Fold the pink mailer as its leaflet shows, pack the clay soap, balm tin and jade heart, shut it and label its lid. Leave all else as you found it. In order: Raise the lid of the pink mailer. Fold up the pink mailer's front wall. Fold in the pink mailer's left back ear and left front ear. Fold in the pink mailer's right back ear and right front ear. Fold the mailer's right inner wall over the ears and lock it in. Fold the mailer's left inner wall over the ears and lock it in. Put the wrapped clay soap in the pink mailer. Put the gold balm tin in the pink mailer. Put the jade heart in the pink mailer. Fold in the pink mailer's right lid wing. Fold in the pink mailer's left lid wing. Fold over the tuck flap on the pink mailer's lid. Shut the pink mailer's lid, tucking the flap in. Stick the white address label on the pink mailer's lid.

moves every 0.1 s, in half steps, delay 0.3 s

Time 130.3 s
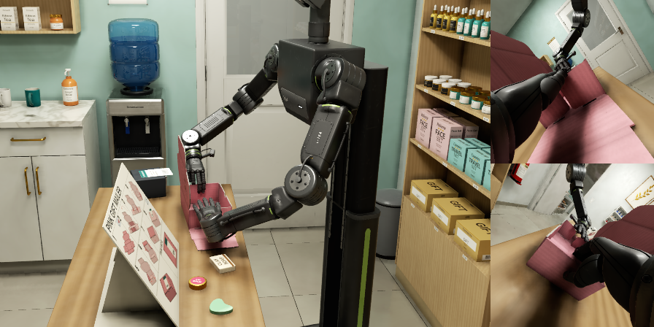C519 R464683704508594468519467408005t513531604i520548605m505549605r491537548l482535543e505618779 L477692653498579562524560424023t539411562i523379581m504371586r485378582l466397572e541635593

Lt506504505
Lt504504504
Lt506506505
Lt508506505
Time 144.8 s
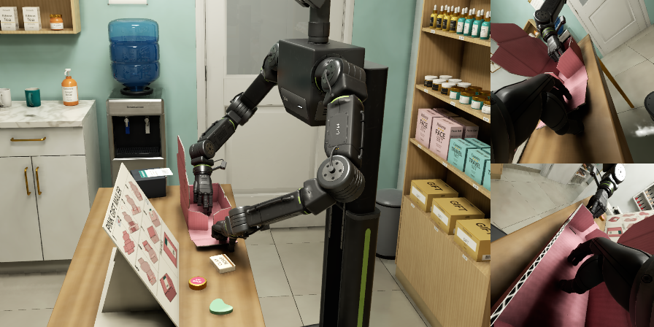C519 R470691681492600497518498402039t513514604i520566605m505564605r492534555l482533550e499625767 L488694622489596526540528413015t514480590i514442591m505464562r492466556l482467550e559621569

Rt501512499i499494500m500495499l501500498
Rt501511499r500500497 L497500503
Ri500494500m500499500l501501498 L498498508
Rt501509499r500500498 L496492513496500499500
Rt501507500i500495500m500502501r500500498l500500498 L494482517491500495500
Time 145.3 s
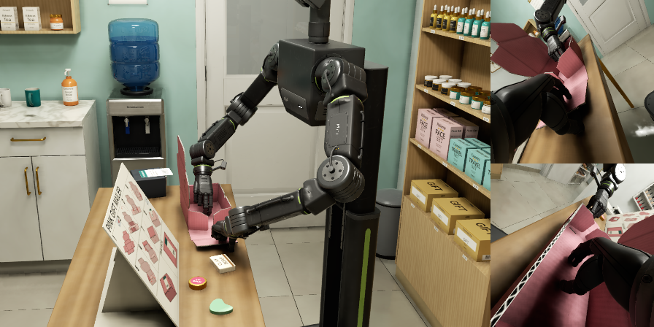C519 R470691681492600497518498402036t512514604i519566605m505559604r492534553l483533548e499625767 L488694622489596526540528413015t514480591i514441591m505464562r492466556l482467550e559621569

Rt501506500i500496500r500500498l500500498 L494468519487500494500
Rt500505500i500497500m500503501r500501498 L491456520483498493500
Rt500504500r500501499l500500501 L493460517487498496500
Rt500503500r500501501 L494472511490500497500
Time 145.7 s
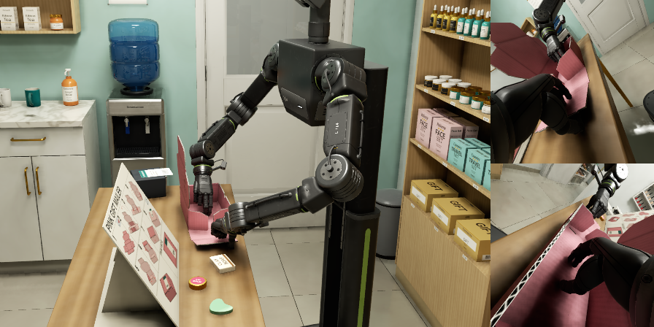C519 R470691681492600497518498402037t512514604i519566605m505561605r492534551l482534545e499625767 L488691625491597522540524412015t514480591i514441591m505464562r492466556l482467550e558619567

Rr500500502l500500502 Lt499500500
Rt500505500
Rt501506500i500496500m500499500
Rt501508500m500499499r500500499l500500499
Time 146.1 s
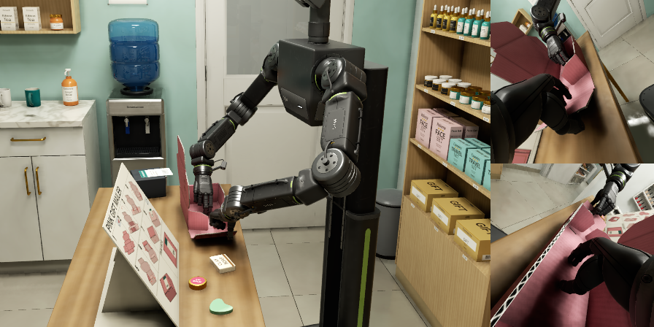C519 R470691681492600497518499402038t512514604i519566605m505562605r492535551l482534546e499625767 L487686626493598516541517411016t514480591i514441591m505464562r492466556l482467550e555616565

hold
Rt501507500r500500498 Lt500499499
L496492507
L493480515499500497500
L491470522497500497500
L489466528
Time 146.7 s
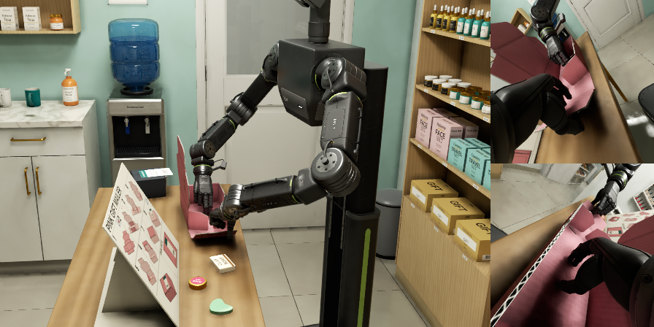C519 R470691681492600497518499402037t512514604i520566605m505561604r492535550l482534546e499625767 L487686626493598516541517410016t514481591i514441591m505464562r492466556l482467550e555615565

Rt500506500 L490472524496500499500e482488496
hold
hold
hold
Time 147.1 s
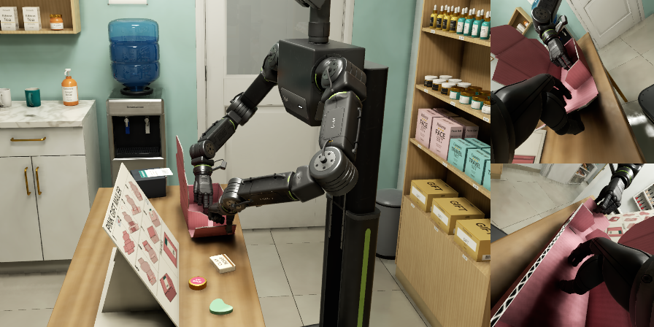C519 R470691681492600497518499402037t512514604i520566605m505561604r492535550l482534546e499625767 L486682630494599515541516410016t514480590i514441591m505464562r492466556l482467550e553614565

Lt500499500
hold
L500502500504500501500t501500500i500504500
L501502498511504504500t501500500i500505500
L502504494521506507500t499500500
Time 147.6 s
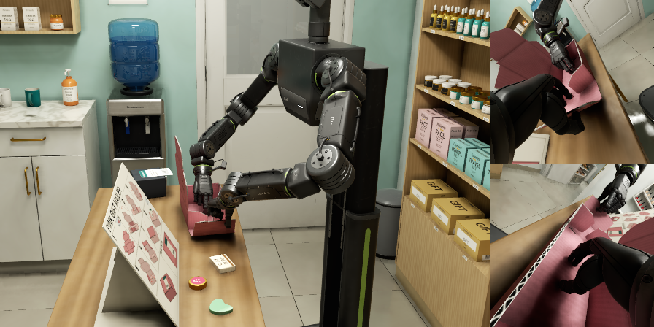C519 R470691681492600497518499402037t512514604i520566605m505561604r492535550l482534546e499625767 L486680631494599514541515410016t514480590i514441591m505464562r492466556l482467550e552613564

L502504494526508511500t499500500i501505500
L502506492530508512500i501505500
Ri500497500r500500501 L502506492534510513500i501505500
L503506490534510513500i500505500
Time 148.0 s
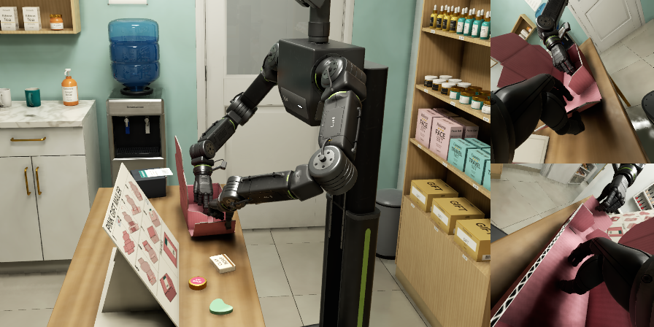C519 R470691681492600497518499402037t512514604i520566605m505561604r492535550l482534546e499625767 L486681630492597523538524411014t514481591i515445592m505464562r492466556l482467550e554615565

L502504494526506511500i500505500
Lt501500500i501505500
Li501505500
Lt501499500i500501500
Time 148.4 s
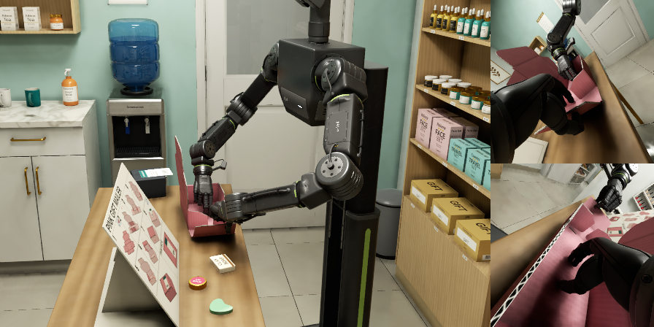C519 R470691681492600497517499402037t512514604i520566605m505561604r492534551l482534546e499625767 L487681629487590541531543415011t513481591i515452592m505464562r492466556l482467550e559620568

Lt500495499i500503498r500500499
Lt501490497i501506495m500500498r500500497l500500498
Lt501486494i502511492m500500497l501500498
Lt501489495i502508494
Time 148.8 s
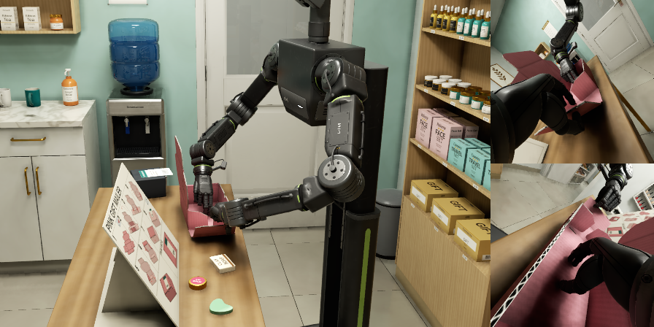C519 R470691681492600497517499402037t512514604i520566605m505561604r492535551l482534546e499625767 L487681629486589543531545416008t514480591i516455592m505464562r492466556l482467550e559621568

Lt502489496i502508496m500500497r500500498l501500498
Li502509496r500500498
Lt502489495i502510495m500500497r500500498l500500498
Lt502487494i502511493r500500498l500500498
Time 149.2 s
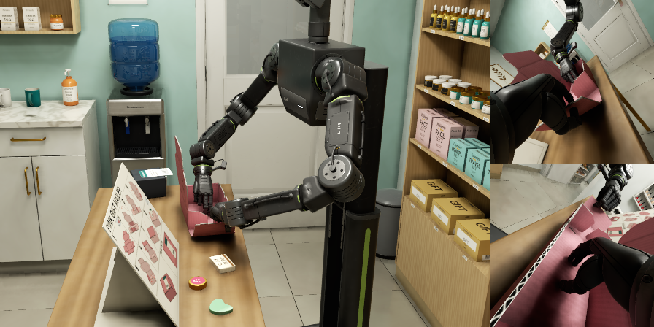C519 R470691681492600498517499402037t512514604i520566605m505561604r492535551l482534546e499625767 L487681629486589543531545416000t514473589i517460588m505464559r492466553l482467548e559621568

Lm500500497r500500498
hold
L496494505502502501500m500500498r500500498l500499498
L494484511506504502500
L492474518496504499500
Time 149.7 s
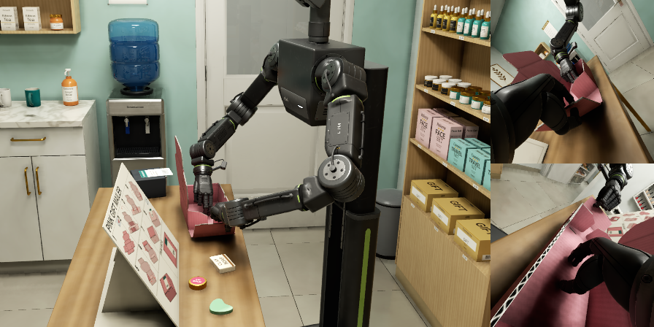C519 R470691681492600497517499402037t512514604i519566605m505561604r492535551l482534546e499625767 L487681629486589543531545416000t514473590i517461590m505464555r492467550l482467545e559621568

L491468527479502493500m500499499r500499499l500499499
L490468530470500490500
L489472528468500490500e454456474
L489476526471500491500
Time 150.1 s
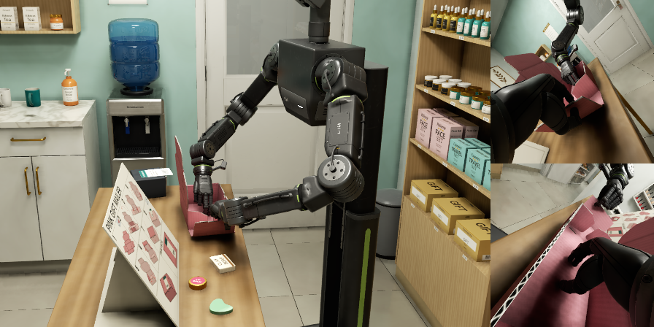C519 R470691681492600498517499402037t512514604i519566605m505561604r492535551l482534546e499625767 L486678631486589543529545416000t514473590i517461590m505464554r492467548l482466544e558619568

L493478523473500491500r500499499
L490476530470502488500
L490470539464502486500
L490472537468500490500t502484492i503512489r499499500
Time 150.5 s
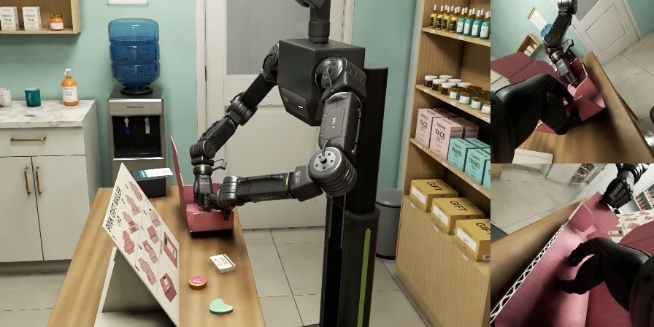C519 R470691681492600498517499402037t512514604i519566605m505561604r492535551l482534546e499626767 L485675635492596526531528409000t514473590i517461590m505463553r492466548l482465543e551613564

L493476523
hold
L498490506496500499500
L499492504
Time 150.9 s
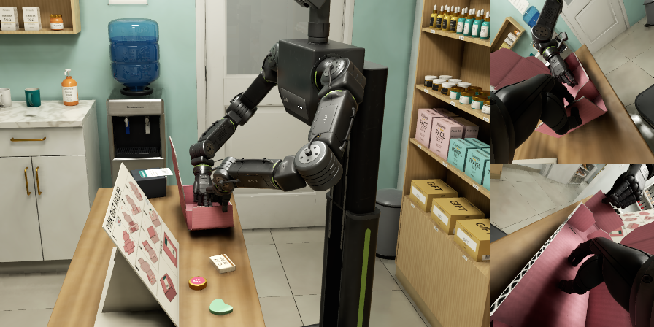C519 R470691681492600497517499402037t513513604i519565605m505561604r492535551l482534546e499625767 L484672639498600509531509406000t514473591i517461591m505463553r492465547l482465543e542611565

hold
Rt500501500i500499500m500503501r500500502l501499502
Ri501500500l500499502
hold
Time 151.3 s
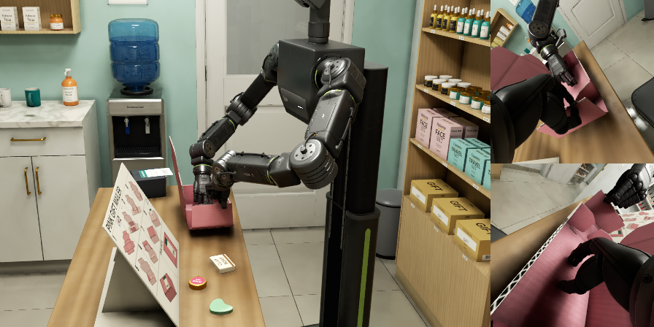C519 R470691681492600498517499402036t512514604i519564605m505561604r492535551l482534546e499625767 L484670640498600506532506405000t514473591i517461591m505463553r491464547l482465543e541610566

Ri501499501r500500502l500500501 L499500504499500497500
Rt501501501l500500501 L496498511489500494500
L494494519482500492500
Rr500500502l500500501 L492492525473500491500
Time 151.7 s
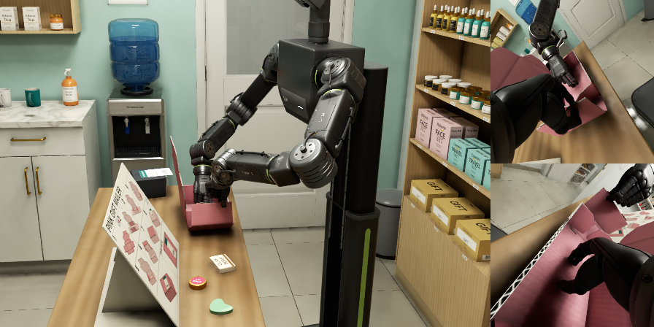C519 R470691681492600498517499402038t512514604i520564605m505564605r492534553l482533548e499626767 L484670640499600506532506405000t514473591i517461591m505463553r491464547l482465543e541610566

Rt501502501l500500501 L491490529471500491500
Rt500503500l501500501 L491490527475500492500
L492494518
hold
